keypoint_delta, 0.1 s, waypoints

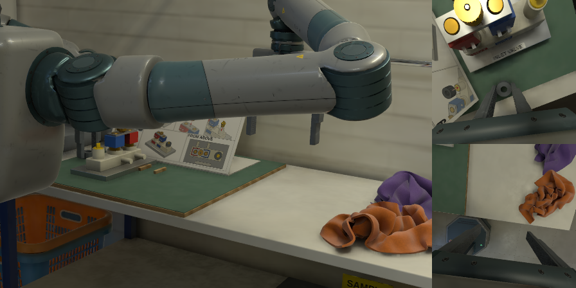R 142 275 1298, 0 100 0, 86 0 -51, 128. L -350 467 1845, 0 100 0, -71 0 -70, 39. Base. Camera 495, 1 23 97, 100 -4 0

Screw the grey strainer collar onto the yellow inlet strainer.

R500500500500500500500500500 L505460485507500507493500493 B500500500
